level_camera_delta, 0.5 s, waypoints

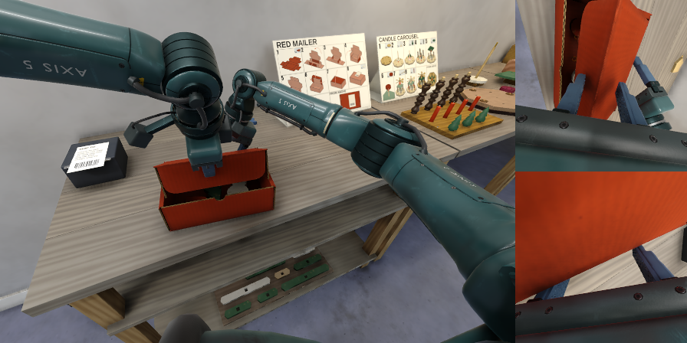R -105 353 475, -42 90 -10, -87 -44 -24, 85. L -98 258 346, -12 89 44, -22 -45 86, 45. Base. Camera 408, 0 64 77, 100 0 0

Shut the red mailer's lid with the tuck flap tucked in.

R499498497500500500501 L500510500495500499487 B500500500
